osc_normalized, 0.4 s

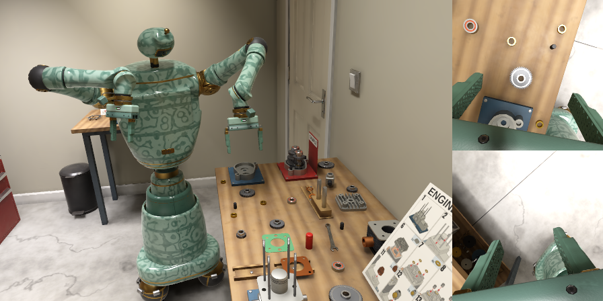R 442 -198 282, 21 -19 -96, -67 -74 0, 65. L 549 234 199, 26 -6 -96, -20 -98 0, 110. Base. Camera 1715 -214 691, -89 28 -37, 33 94 -6

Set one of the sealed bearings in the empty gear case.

[0.133, 0.168, 0.220, -0.005, 0.006, 0.435, -0.18, 0.000, 0.000, 0.000, 0.000, 0.000, 0.000, -1.00, 0.000, 0.000, 0.000]
